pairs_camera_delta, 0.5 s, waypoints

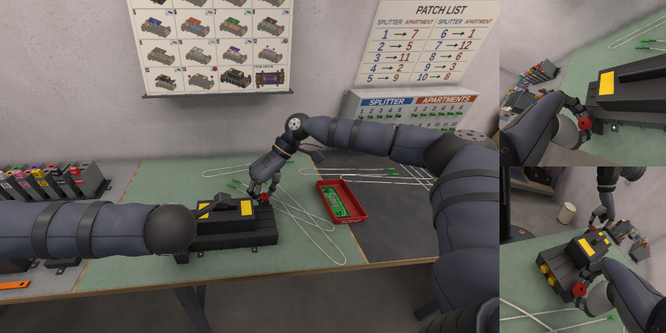R 45 87 609, 0 78 63, -88 30 -38, 20, tips 14 30 124, 24 65 125, 6 64 125, -10 43 56, -22 42 51. L -170 186 486, 0 78 62, 64 48 -60, 19, tips 16 -31 124, 24 -64 125, 6 -66 125, -10 -43 56, -22 -42 51. Base. Head -20 39. Camera 521, 0 -78 -63

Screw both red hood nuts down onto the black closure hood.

R: position x=+1 y=+1 z=+0 rotation rx=-0.2 ry=+23.3 rz=+18.3 grip=-14 thumb thumb_x=+2 thumb_y=+17 thumb_z=-5 index index_x=-1 index_y=-7 index_z=-2 middle middle_x=+0 middle_y=-9 middle_z=-4 ring ring_x=+0 ring_y=-1 ring_z=+1 little little_x=+0 little_y=+0 little_z=+0 | L: position x=-1 y=+1 z=+0 rotation rx=-0.1 ry=+23.3 rz=+18.1 grip=-14 thumb thumb_x=+0 thumb_y=-17 thumb_z=-6 index index_x=-1 index_y=+7 index_z=-2 middle middle_x=+0 middle_y=+9 middle_z=-3 ring ring_x=+0 ring_y=+0 ring_z=+0 little little_x=+1 little_y=+2 little_z=+1 | base forward=+0 left=+0 turn_left=+0.0
